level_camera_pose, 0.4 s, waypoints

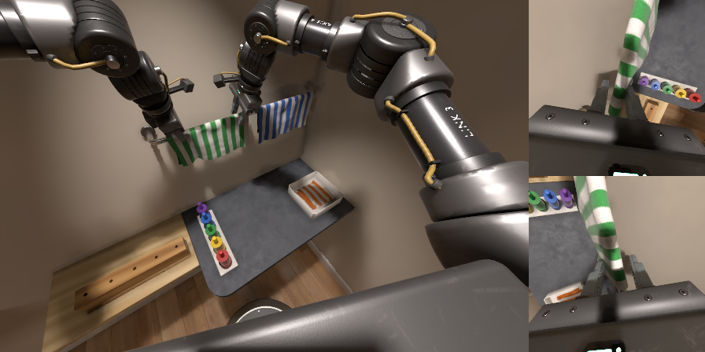R -91 320 554, -36 90 25, -49 -41 77, 42. L -258 320 455, -5 91 40, 49 37 -79, 27. Base. Head -11 49. Camera 773, 0 75 66, 100 0 0
R477580388464590525451459577042 L436580364495591540549537421027 B500500500 E500500

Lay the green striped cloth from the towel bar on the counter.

R477580389464590525451459577023 L436580364495591541549538422018
